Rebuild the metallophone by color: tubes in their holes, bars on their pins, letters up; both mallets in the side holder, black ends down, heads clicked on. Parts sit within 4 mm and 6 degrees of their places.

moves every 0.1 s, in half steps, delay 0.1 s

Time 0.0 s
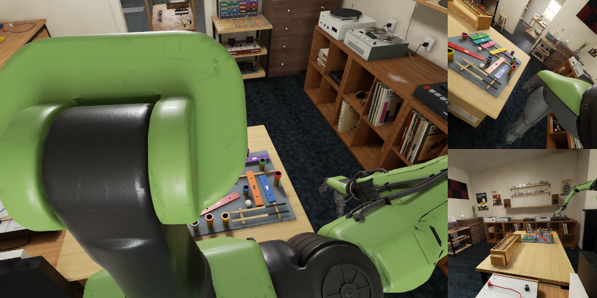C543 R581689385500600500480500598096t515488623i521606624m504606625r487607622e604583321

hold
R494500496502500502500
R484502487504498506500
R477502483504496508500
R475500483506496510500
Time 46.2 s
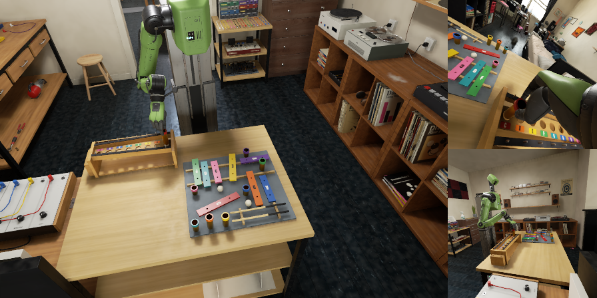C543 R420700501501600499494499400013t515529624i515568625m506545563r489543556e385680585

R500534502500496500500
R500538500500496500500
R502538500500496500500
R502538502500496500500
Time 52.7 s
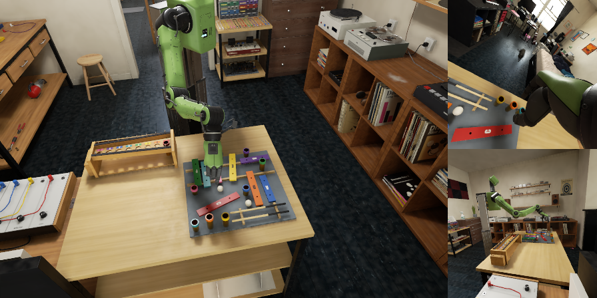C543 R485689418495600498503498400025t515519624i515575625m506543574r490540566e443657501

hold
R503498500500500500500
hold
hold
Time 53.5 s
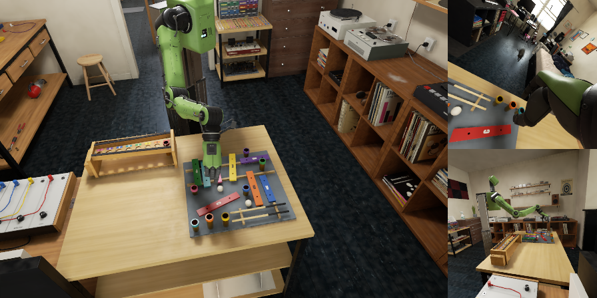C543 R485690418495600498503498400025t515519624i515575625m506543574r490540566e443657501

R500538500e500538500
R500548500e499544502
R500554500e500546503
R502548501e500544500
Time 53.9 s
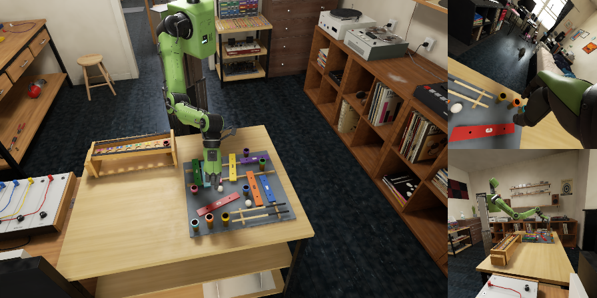C543 R484699418495600498503498400025t515519624i515575625m506543574r490540566e442664501

R502544501e500544500
R502542501e500542500
R500540500e500542500
R500542500e500542500
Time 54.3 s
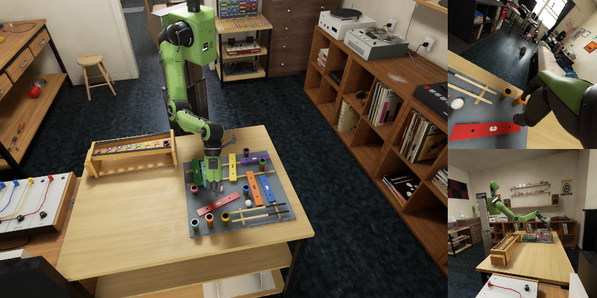C543 R485709418495600498503498400025t515519624i515575625m506543574r490540566e443674502

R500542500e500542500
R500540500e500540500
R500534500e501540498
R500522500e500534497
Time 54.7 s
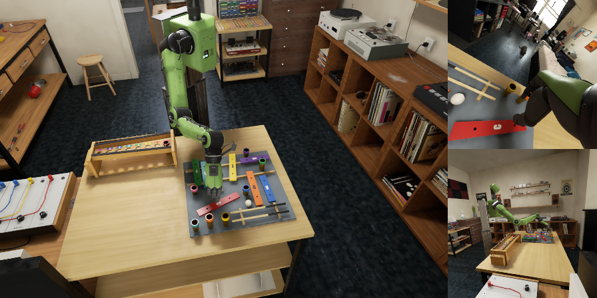C543 R484718418495600498503498400025t515519624i515575625m506543574r490540566e442683502

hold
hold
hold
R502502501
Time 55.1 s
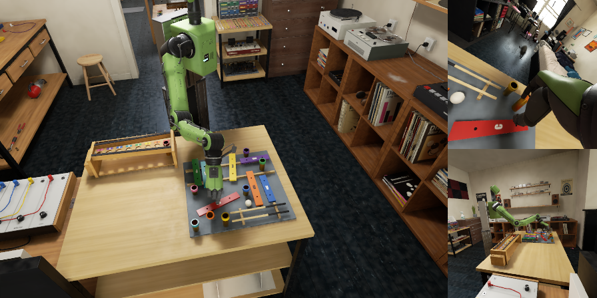C543 R485719418495600498503498400025t515519624i515575625m506543574r490540566e443688501

hold
hold
R506502482500498500500
R515502464501498498500
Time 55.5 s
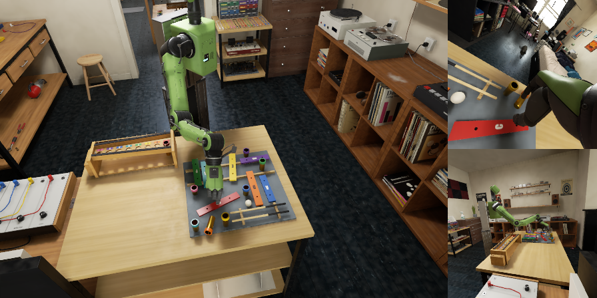C543 R485719417495600498503498400025t515519624i515575625m506543574r490540566e443687501

R521504448502496497500
R522506444501496496500
R521506448501494496500
R518506456501494496500
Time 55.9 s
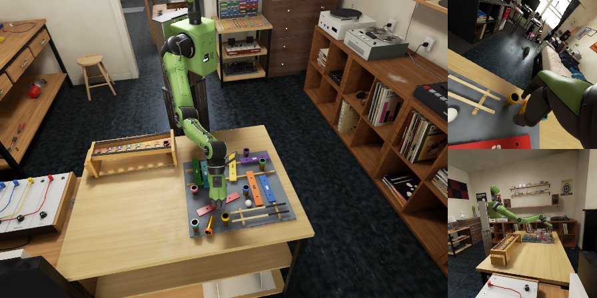C543 R489721406498600500506500400025t515519624i515575625m506543574r490540566e451679496

R513508470501496496500
R509510482500496497500
hold
R501502498498500499500
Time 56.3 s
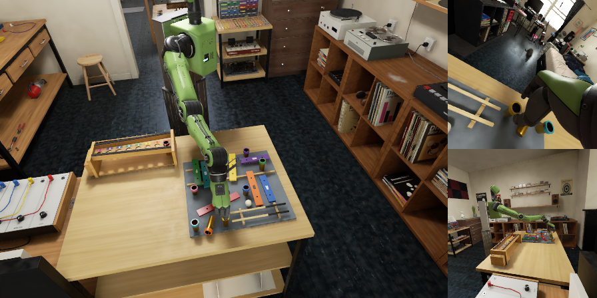C543 R492722401500600501509501400025t515519624i515575625m506543574r490540566e457668491

hold
hold
R500512500500498500500
R500524500
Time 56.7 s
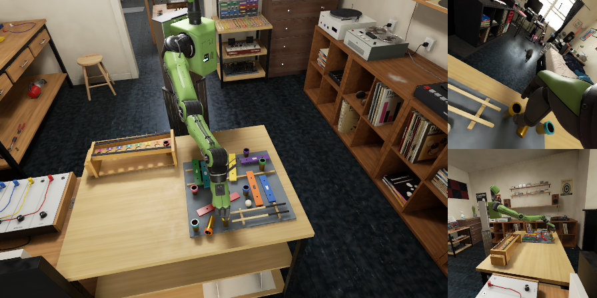C543 R492723400500600500509500400025t515519624i515575625m506543574r490540566e457668491

R500526500500498500500
R499522502500498500500
R502512501500498500500
R502504501
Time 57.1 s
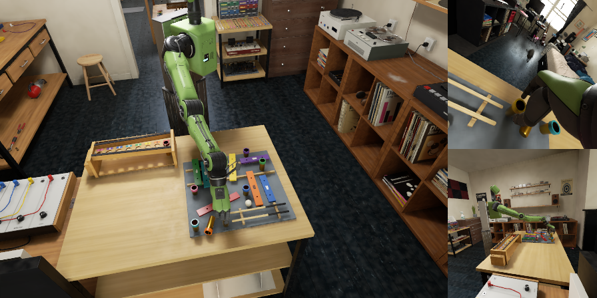C543 R492728401500600500511500401025t515519624i515575625m506543574r490540566e458666491

hold
hold
Rt500504500i500495500
Rt500505500
Ri500494500
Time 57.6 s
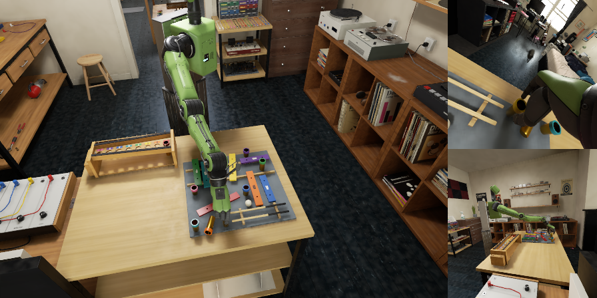C543 R492728401500600500511500401024t515520624i515574625m506543574r490540566e459666491

Rt500504500i500494500
Rt500504500i500494500
Rt500501500i500497500
Rt501515496i502485495m500500499r500500499
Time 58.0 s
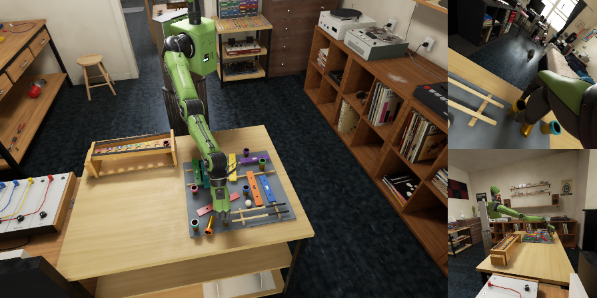C543 R492728401500600500511500401016t515524625i515568626m506543574r490540566e459666491

Rt503530489i505470488m500500497r500500497
R500498500t505542481i508460479
R500488500m500500497r500500497
R500476500500502500500i505460479m500500497r500500497
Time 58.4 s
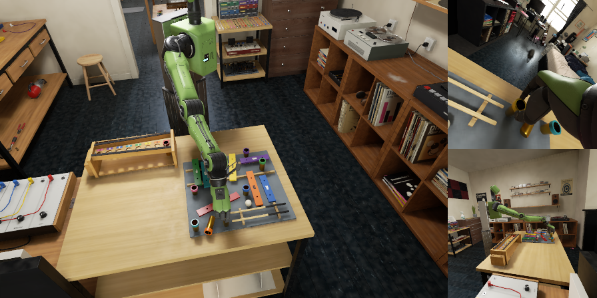C543 R492728401500600500511500401013t515527624i518566625m506543572r490540563e459666491

R501466506500504500500m500500497
R502458511500504500500m500500497r500500497
R501462526500504503500
R500472540502502504500m500500497r500501497
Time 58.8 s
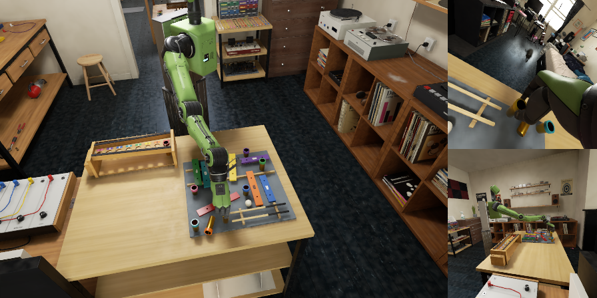C543 R492721402500600500509500400013t515527624i515567625m506543568r490540560e457670492

R500480553502502504500
R500482560502502504500
R499482567m500501497r500501499
R497482570500500503500
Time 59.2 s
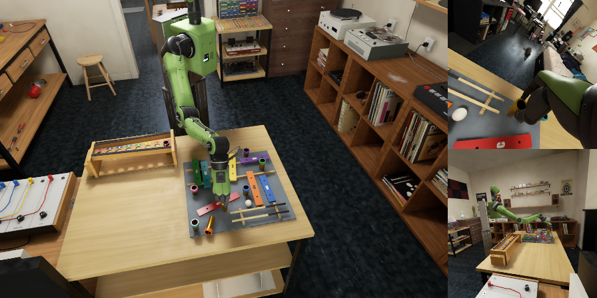C543 R492716412497600501507501400013t515527624i515567625m507543565r490541557e451680497

R497484568
R495486559502500501500m500501499r500501499
R499492534
R502498511
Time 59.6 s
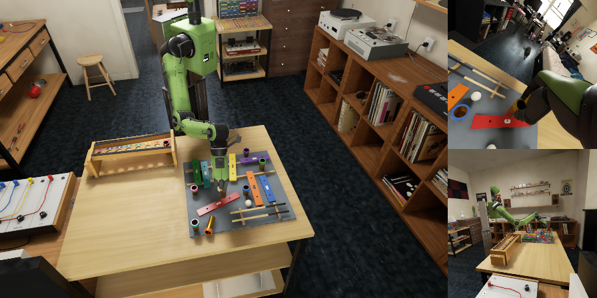C543 R490713426495600501507501400013t515527624i515566625m507545563r490542557e445689503

hold
hold
R500498500
R500490500e501490498
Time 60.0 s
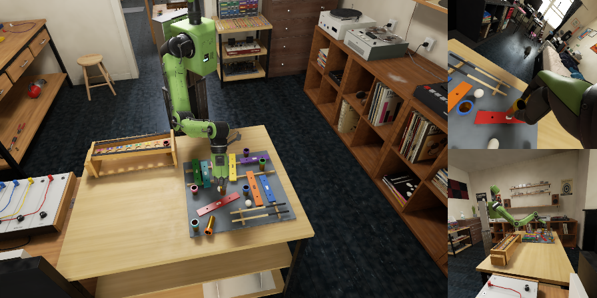C543 R491713428495600501507502400014t515527624i515566625m507545563r490543556e445690504

R500474500e501474498
R500458500e501460498
R500448500e502454497
R500446500e502454497
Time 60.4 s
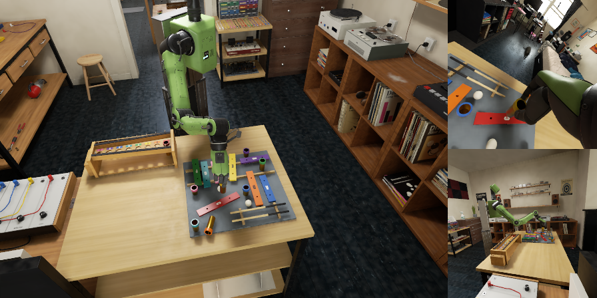C543 R491707428495600501507502400014t515527624i515566625m507545563r490543556e445685503

R500454500e501456498
R500456500e500456500
R499460502e500456500
R499468502e499460502
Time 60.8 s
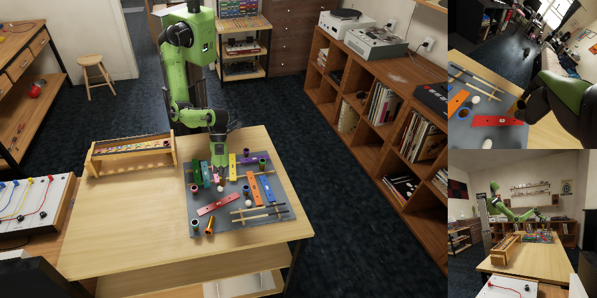C543 R491697428495600501507502400014t515527624i515566625m507545563r490543556e445675503

R500484500e499478502
hold
hold
hold
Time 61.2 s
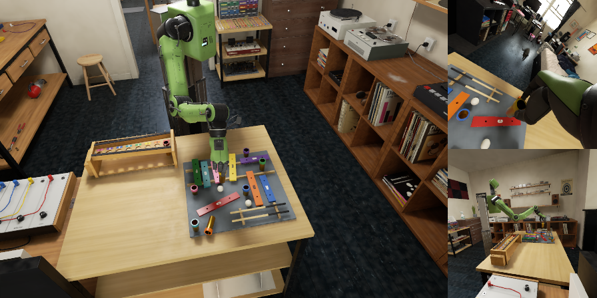C543 R491693428495600501506502400014t515527624i515566625m507545563r490543556e445669504

R500498500500500500500
hold
B500500495
B500500484
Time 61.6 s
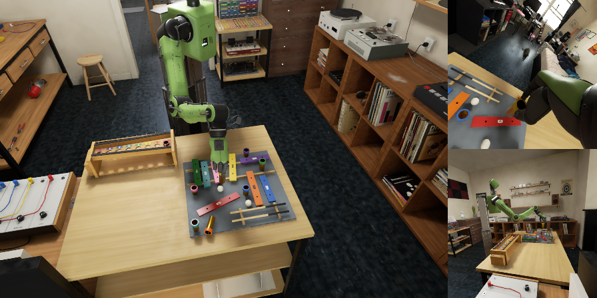C543 R491693428495600501507502400014t515527624i515566625m507545563r490543556e445670504

R499498502 B500500470
R497498500 B500500457
B500500446
R497500501 B500500437
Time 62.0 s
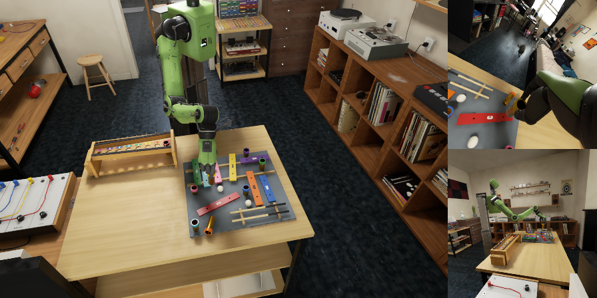C543 R476693425495600502499502400014t515527624i515566625m507545563r490543556e437670504

B500500431
B500500426
R499498502 B500500424
R499498502500502500500 B500500424
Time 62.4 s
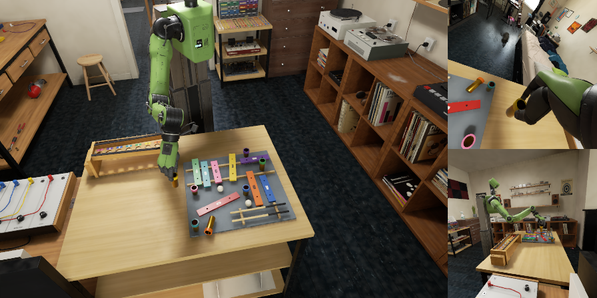C543 R439693424496600503478502402014t515527624i515566625m507545563r490543556e416670509

B500500427
R500498500500500500500 B500500433
B500500440
B500500449
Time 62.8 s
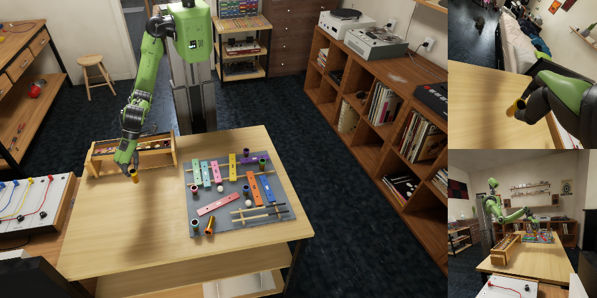C543 R399693431497600504457502410014t515527624i515566625m507545563r490543556e395670519

R502500500 B500500460
B500500473
B500500486
R504498498
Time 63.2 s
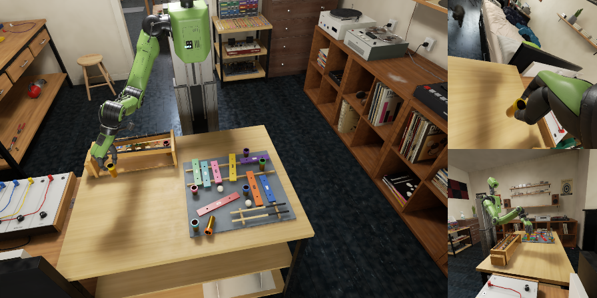C543 R377693438497600504446502416014t515527624i515566625m507545563r490543556e385670526

hold
hold
hold
hold
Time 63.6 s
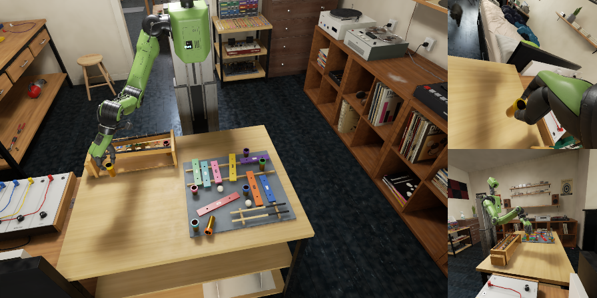C543 R376693439497600504446502416014t515527624i515566625m507545563r490543556e385669527

R512498526
R525496554498500502500
R537494578
R541492595498498502500
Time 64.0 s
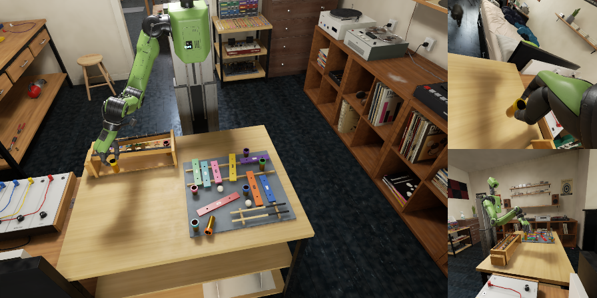C543 R380692446497600503446501416014t515527624i515566625m507545563r490543556e384673531

R541494601498498500500
R541494601498498500500
R539494601498498498500
R537494602498498498500
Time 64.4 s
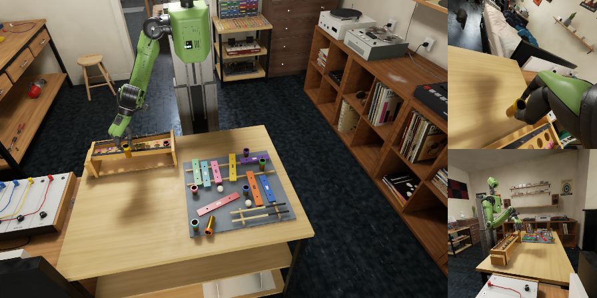C543 R388691467496600500447498415014t515527624i515566625m507545563r490543556e380681545

R537494604498498496500
R535500602500496496500
R529524588502492496500
R523548572502490496500
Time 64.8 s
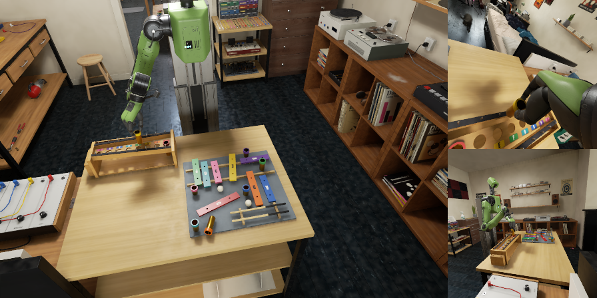C543 R395690489498600498450498414014t515527624i515566625m507545562r490543556e377686561

R513560542502490496500
R506558516502490498500t506540481r500501500
R502538502
R502514498
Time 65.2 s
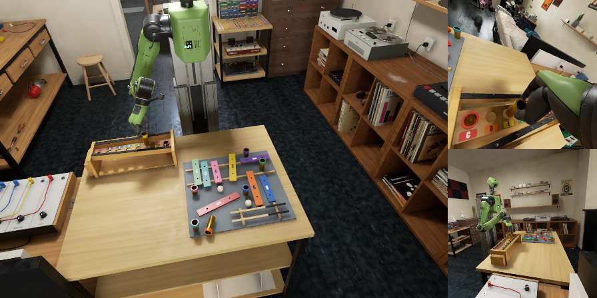C543 R397702497500600500456500410014t515527624i515567625m507545563r490543556e375687577

hold
hold
hold
hold
R500504500500498500500
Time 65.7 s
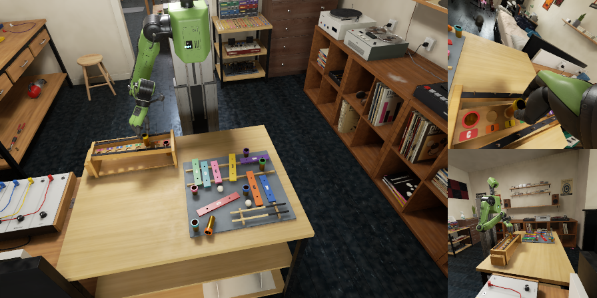C543 R397703497501600500456500410014t516527624i515567625m507545563r490544556e375688578

R500510498
R500512500500498500500
R500516500500496500500
R500524500500494500500
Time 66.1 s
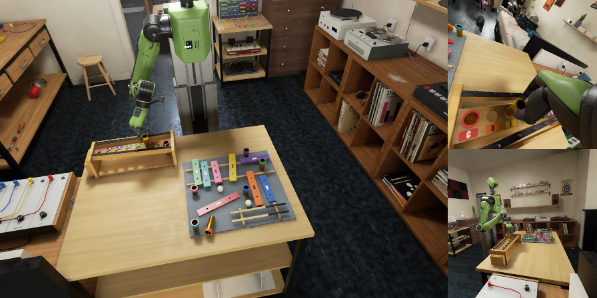C543 R397705497500600500457500410014t516527624i515567625m507545563r490544556e375688579

R500532500500492500500
R500536500500492500500
R502536500500492500500
R502536502500492500500
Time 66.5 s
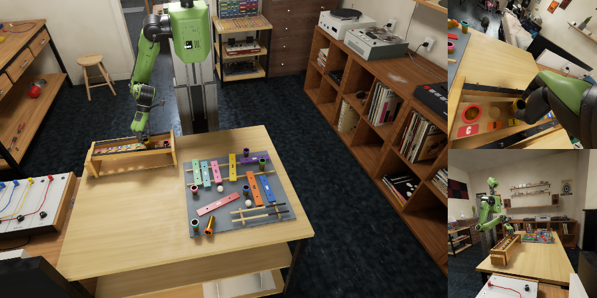C543 R397711497500600500462500408014t516527624i515567625m507545563r490544556e375688582

R500532502498494500500
R500520500
hold
R502500500500500500500t503539481
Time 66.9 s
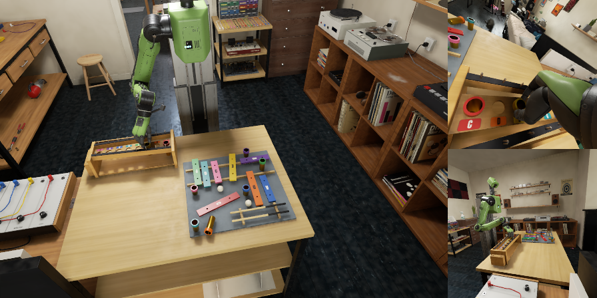C543 R397718497500600500466500406013t517527624i515567625m507545563r490544556e375688586

hold
Rt502531488i506468487
Rt501511497i502488497
Rt500499500i500501500
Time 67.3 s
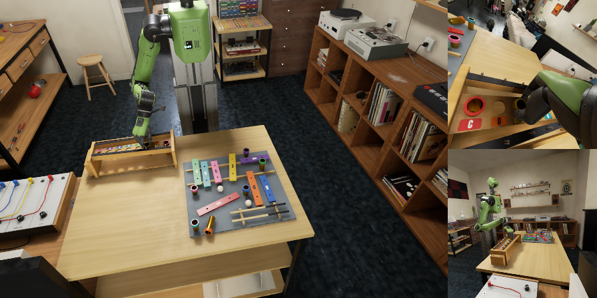C543 R397718497501600500466500406014t516527624i515567625m507545562r490544556e375688586

Rt500498500i500502500
Rt500497500i500503500
Rt500496500i500503500
Rt500495500i501504500m500499505r500498504
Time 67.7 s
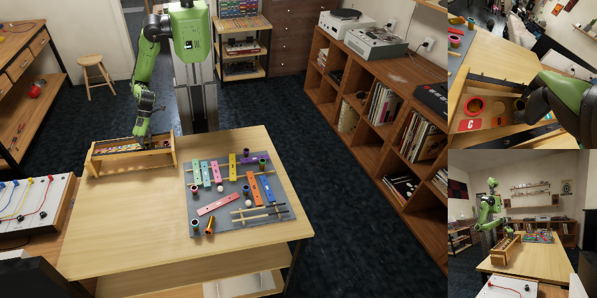C543 R397718497501600500466500406019t516524624i515570626m507545563r490544556e375688586

Rt499497500i500502500m500498507r500497506
R500498500t499499500m500499508r500497507
R500484500500504500500m500500506r500499506
R498464498500508500500m500500505
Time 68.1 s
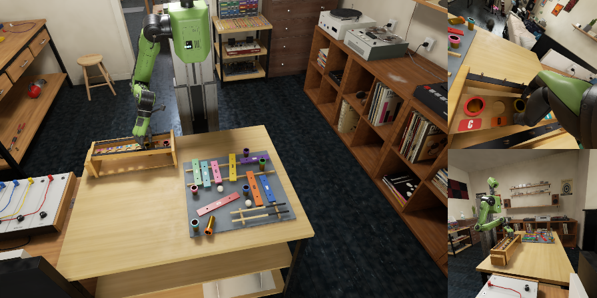C543 R397717497501600500466500406023t515521624i515573625m507544570r490540562e375688586

R496442492500510502500m500500502r500500503
R490432480500514504500m500500502
R475446454498516506500
R459466427498516506500
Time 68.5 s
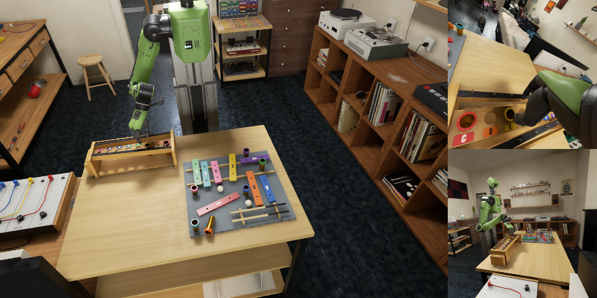C543 R395705494499600499457499410022t515521624i515573626m507543573r490540566e375687579

R447486413500516506500
R441498411500516506500
R437504413500514506500
R435504415500514504500
